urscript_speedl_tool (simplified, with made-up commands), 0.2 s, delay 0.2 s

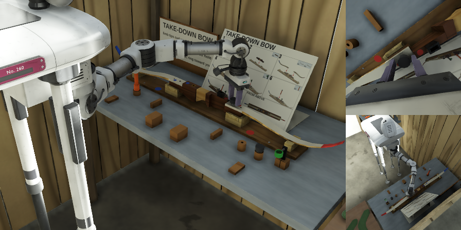R 259 775 1375, 0 100 0, -41 0 91, 42. Base. Camera 1682, 1 53 85, 100 -1 0

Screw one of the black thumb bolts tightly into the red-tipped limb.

speedl(in_tool([0.000, 0.000, 0.002, -0.04, -0.03, -2.19]), a=5)
rq_move(157)
set_base([0.000, 0.000, 0.00])
